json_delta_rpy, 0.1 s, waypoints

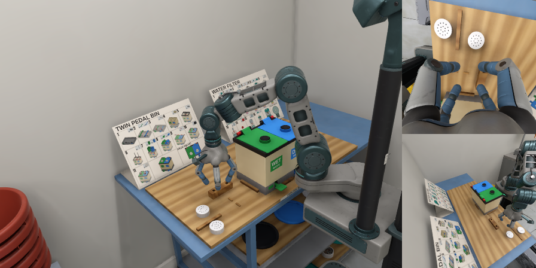R 423 354 143, -1 -1 -100, 81 -59 0, 60, tips 0 -40 158, 40 0 158, 0 40 158, -40 0 157. Base. Camera -431 1003 926, 72 -50 -48, -61 -79 -10

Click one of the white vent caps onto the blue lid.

{"arm": {"position": {"x": 4.5, "y": 39.9, "z": -36.6}, "rotation": {"roll": -0.5, "pitch": -0.6, "yaw": 0.0}, "thumb": {"thumb_x": 0.0, "thumb_y": -0.1, "thumb_z": 0.0}, "index": {"index_x": -0.2, "index_y": 0.0, "index_z": -0.1}, "middle": {"middle_x": 0.0, "middle_y": 0.1, "middle_z": -0.1}, "ring": {"ring_x": -0.1, "ring_y": 0.0, "ring_z": -0.1}}}
